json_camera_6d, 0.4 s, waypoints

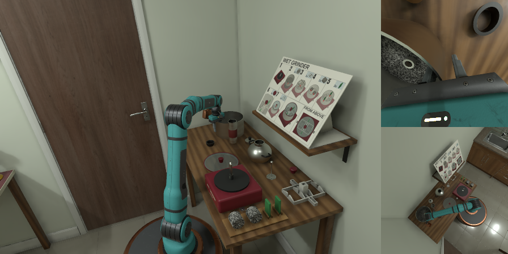R 199 16 1834, 12 89 45, -86 32 -39, 36. Camera 926, -12 -89 -45
{"arm": {"position": [0.199, 0.016, 1.834], "rotation": [0.492, 0.340, -0.802, -0.863, 0.317, -0.395], "gripper": 0.036}}

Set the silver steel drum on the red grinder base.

{"arm": {"position": [0.200, 0.016, 1.835], "rotation": [0.491, 0.343, -0.801, -0.863, 0.318, -0.393], "gripper": 0.000}}
